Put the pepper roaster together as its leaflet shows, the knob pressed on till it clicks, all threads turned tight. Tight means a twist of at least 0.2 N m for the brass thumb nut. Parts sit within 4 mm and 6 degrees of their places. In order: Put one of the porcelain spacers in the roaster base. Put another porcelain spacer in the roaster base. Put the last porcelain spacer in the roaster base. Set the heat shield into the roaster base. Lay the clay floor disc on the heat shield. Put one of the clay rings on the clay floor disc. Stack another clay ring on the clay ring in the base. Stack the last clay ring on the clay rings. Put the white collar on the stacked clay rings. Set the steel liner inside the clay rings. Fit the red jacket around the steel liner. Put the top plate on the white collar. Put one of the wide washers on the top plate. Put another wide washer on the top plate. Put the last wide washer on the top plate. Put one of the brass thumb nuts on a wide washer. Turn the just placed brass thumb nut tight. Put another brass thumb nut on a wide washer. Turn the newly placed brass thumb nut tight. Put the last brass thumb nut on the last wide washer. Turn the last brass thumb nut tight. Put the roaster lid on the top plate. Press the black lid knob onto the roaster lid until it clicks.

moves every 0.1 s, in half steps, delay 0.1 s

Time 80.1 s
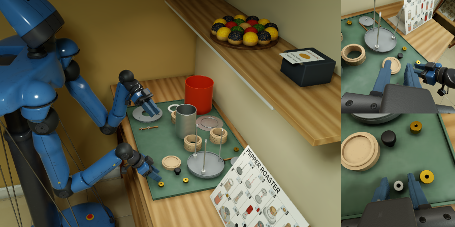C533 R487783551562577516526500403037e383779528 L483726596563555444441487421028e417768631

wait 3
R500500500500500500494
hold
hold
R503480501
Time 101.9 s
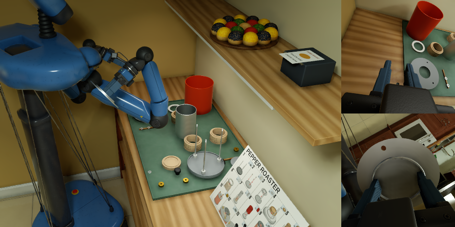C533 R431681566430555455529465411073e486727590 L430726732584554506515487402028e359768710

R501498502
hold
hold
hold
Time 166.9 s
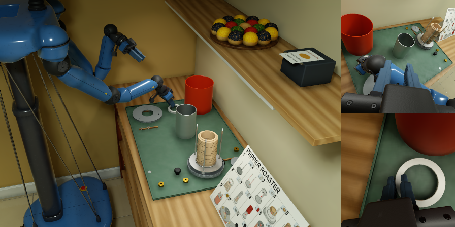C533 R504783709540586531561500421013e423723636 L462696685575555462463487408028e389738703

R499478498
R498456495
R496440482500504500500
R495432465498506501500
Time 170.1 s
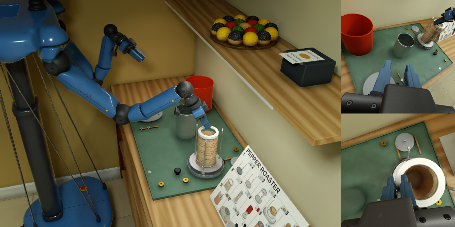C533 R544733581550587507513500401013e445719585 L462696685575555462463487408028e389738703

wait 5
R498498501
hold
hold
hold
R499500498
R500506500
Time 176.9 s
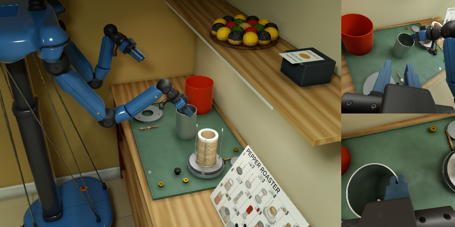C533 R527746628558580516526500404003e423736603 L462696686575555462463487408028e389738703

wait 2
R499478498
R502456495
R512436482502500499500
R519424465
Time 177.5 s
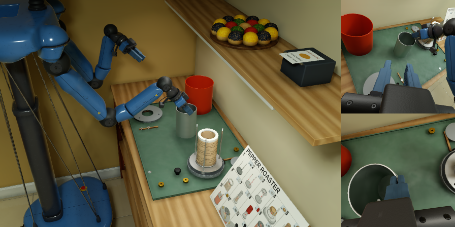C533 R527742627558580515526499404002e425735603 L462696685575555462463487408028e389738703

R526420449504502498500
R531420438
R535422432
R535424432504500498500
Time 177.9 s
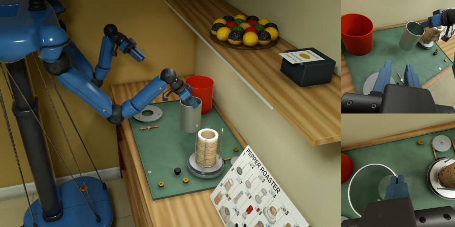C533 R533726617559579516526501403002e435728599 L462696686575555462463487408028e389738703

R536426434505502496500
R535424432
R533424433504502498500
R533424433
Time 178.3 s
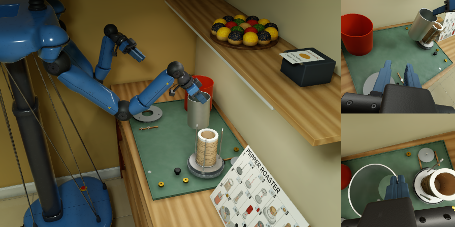C533 R541710602560578517525502403002e447717592 L462696685575555462463487408028e389738703

R533426431503502497500
R531428427
R524436421502500499500
R517446416
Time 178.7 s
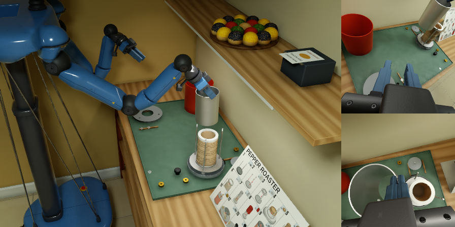C533 R549694586561577518524503403002e456704583 L462696685575555462463487408028e389738703

R505468408498498501500
R493488407495498502500
R490502423495498502500
R489508446496500502500
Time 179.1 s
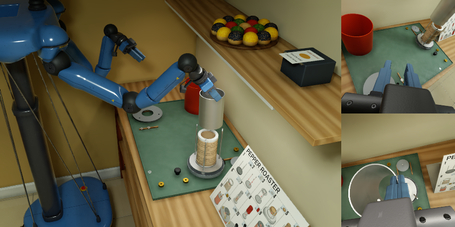C533 R551687566559579517526502403002e458694571 L462696685575555462463487408028e389738703

R492506473498500501500
hold
hold
R499498503
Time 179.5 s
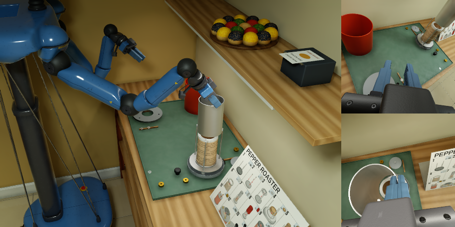C533 R549688558559579516526500404002e457694567 L462696685575555462463487408028e389738703

R498498501503500501500
R498498501507500501500
R497496503512500501500
R497496503510500502500
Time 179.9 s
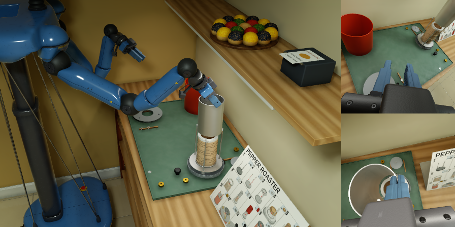C533 R549688559558579517526502404002e457694567 L462696685575555462463487408028e389738703

hold
hold
R498498501
hold
hold
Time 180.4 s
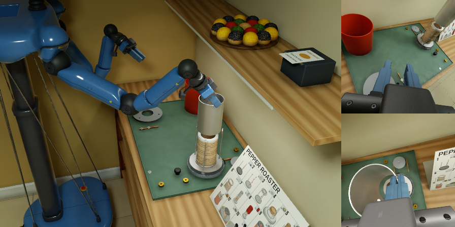C533 R549688559558579520526506404002e457693566 L462696685575555462463487408028e389738703

hold
R496496502
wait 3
R497514499502500499500
R497532497
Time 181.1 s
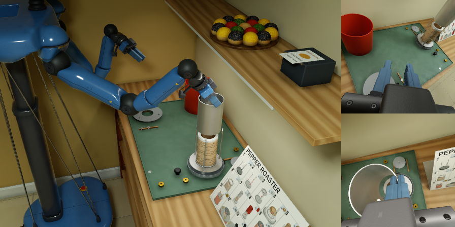C533 R549688559558579520526506404002e457693566 L462696685575555462463487408028e389738703

R498546496502500499500
R499552498
R498566501
R496576502
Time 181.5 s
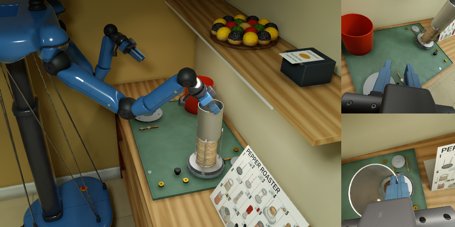C533 R549698559558579521526506404002e454700567 L462696685575555462463487408028e389738703

R496582502
R498582501
R498584501
R496580502
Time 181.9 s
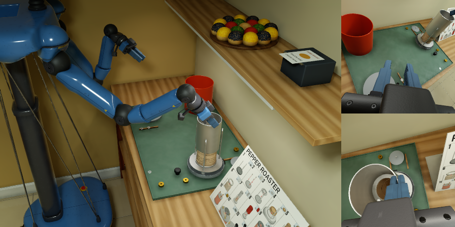C533 R549717559558579521526506404002e449709569 L462696685575555462463487408028e389738703

R496564502
R498544501
R498522501
hold
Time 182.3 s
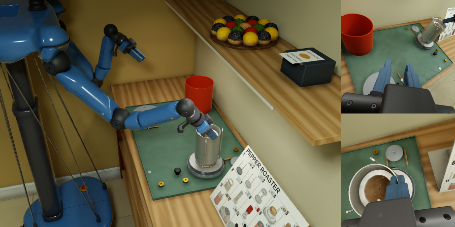C533 R549732559558579521526506404002e444715570 L462696685575555462463487408028e389738703

hold
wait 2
R498496501
R498494501
hold
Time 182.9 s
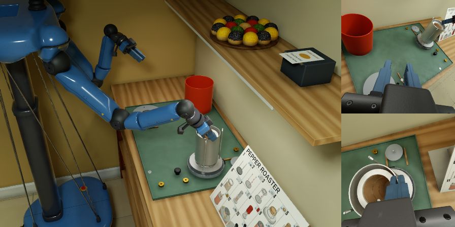C533 R549733559558579521526506404002e444716570 L462696685575555462463487408028e389738703

hold
hold
R500502500501500502500
R503508501499500503512
R501506502
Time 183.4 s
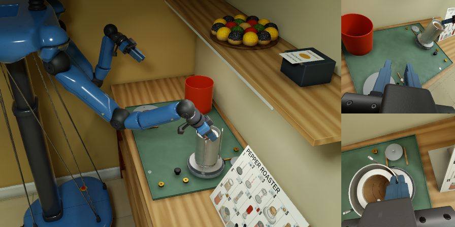C533 R549733559557579520526506404002e445715570 L462696685575555462463487408028e389738703

hold
hold
R500500500501500502500
hold
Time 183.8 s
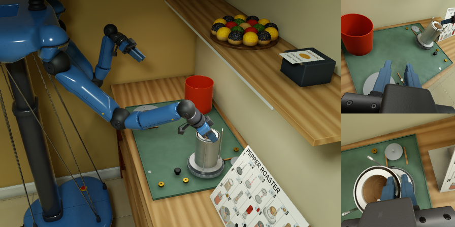C533 R549733559557580520526506404014e445715570 L462696686575554462463487408028e389738703

R500500500
hold
hold
R499482503
R499464507
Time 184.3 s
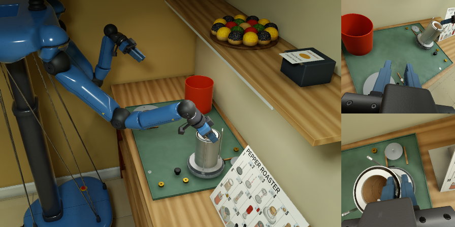C533 R549734559556580520526506404014e445715570 L462696685575555462463487408028e389738703

R494462527500496500500
R492474550500492500500
R488486577499488498500
R487492598499486498517
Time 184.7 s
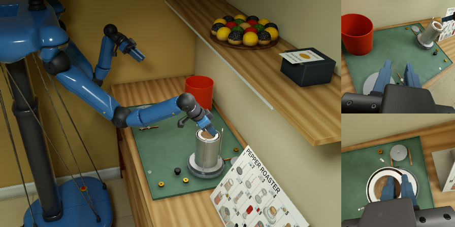C533 R548727565556580522529506404014e446714572 L462696685575555462463487408028e389738703

R484498606500484500500
R483500608500484500500
R482502607500484500500
R482504607498484501500
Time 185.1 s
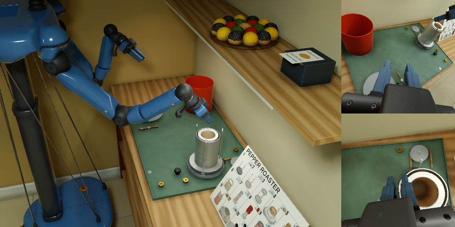C533 R545726588554580528540505408014e445718582 L462696686575555462463487408028e389738703

R482504607497484499500
R482504607499484498500
R483504608500484500500
R483504608500484500500
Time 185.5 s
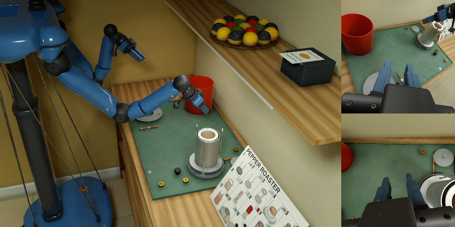C533 R541727612551580533550504414031e443721592 L462696685575555462463487408028e389738703

R482504607500484500500
R481502605499484498500
R482502607499484498500
R480504607500484500500
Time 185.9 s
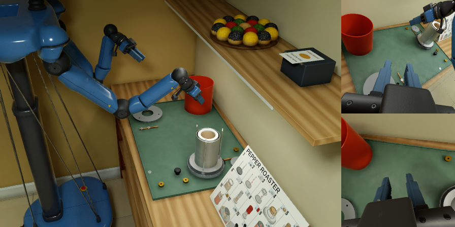C533 R537728636547580538561503421031e442721602 L462696685575555462463487408028e389738703

R480502607500484500500
R482502607499484498500
R481502605499484498500
R479504606500484500500
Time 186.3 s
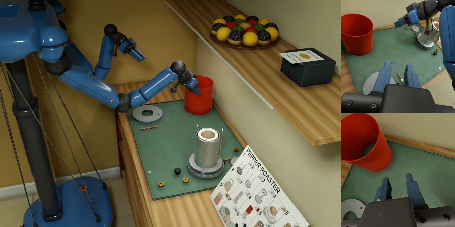C533 R533729660542580543570502428031e441719613 L462696685575555462463487408028e389738703

R479502606499484498500
R479502606499484498500
R479502606500486500500
R479502606500486500500
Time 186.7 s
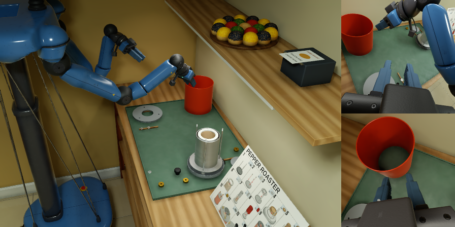C533 R529730683537580547578501438031e441715623 L462696685575555462463487408028e389738703

R478502604501484497500
R480502597501486497500
R483502580499488498500
R488500556499492498500
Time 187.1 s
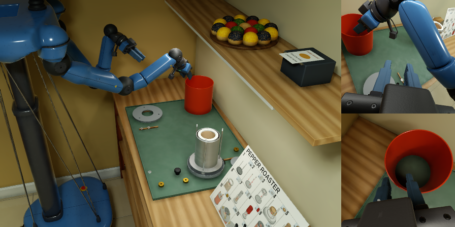C533 R525731706532580551585500447031e442707634 L462696686575555462463487408028e389738703

R493498527500496500500
R497500508
R500498500
hold
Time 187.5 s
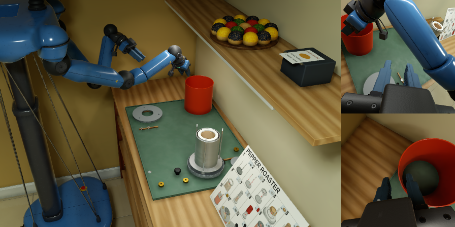C533 R523731714530580552587499450031e442702639 L462696686575555462463487408028e389738703

hold
hold
R500500500
R502502499
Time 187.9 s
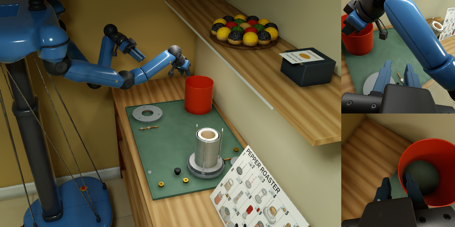C533 R523731714530580552587500450031e442702639 L462696686575555462463487408028e389738703

hold
hold
hold
R504512509
R510528517
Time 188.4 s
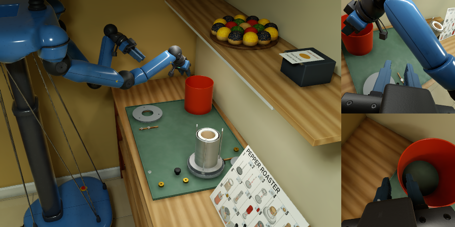C533 R523731714530580552587500450031e442702638 L462696685575555462463487408028e389738703

R512538521
R511544519502500499500
R506540513
R502530505
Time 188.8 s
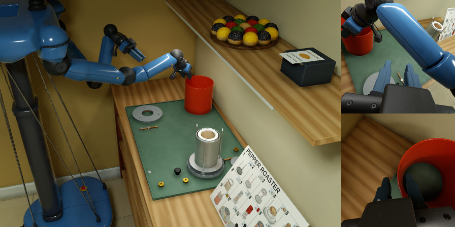C533 R526739719530580552587500450031e444698641 L462696686575555462463487408028e389738703

R501514502500500500500
hold
hold
R498500501500500500468
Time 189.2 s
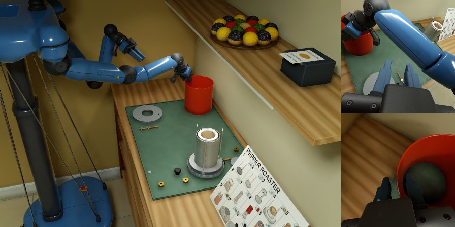C533 R526743719530580552587500450031e444696641 L462696685575555462463487408028e389738703

hold
hold
hold
hold
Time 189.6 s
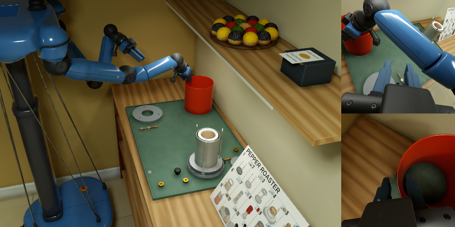C533 R526744719530580552587500450025e444696641 L462696686575555462463487408028e389738703

hold
hold
hold
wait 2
R501480497
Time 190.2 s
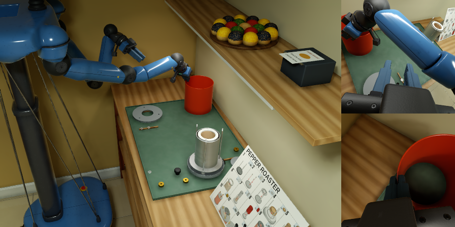C533 R526744719530580553587500450004e444696641 L462696686575555462463487408028e389738703

R501458493
R507438477499506498500
R511432456500512496500
R514436433499516494500
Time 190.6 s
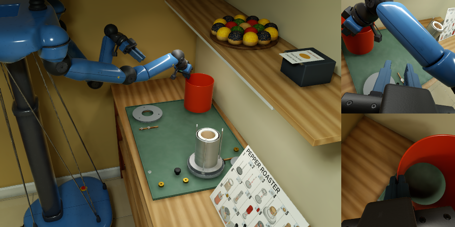C533 R527737717529580552586502448004e444697640 L462696686575555462463486408028e389738703

R520438417499520494500
R521442410498524496500
R521444405498524496500
R519444406499524494500
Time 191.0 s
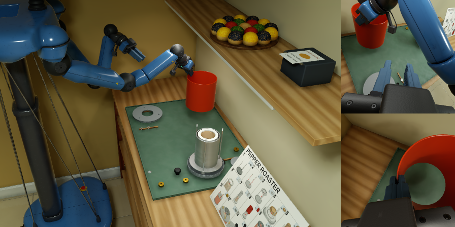C533 R530724700538580546577501436004e444704634 L462696685575555462463487408028e389738703

R519444406499524494500
R519446404498524495500
R519444404498524495500
R519444404498524495500
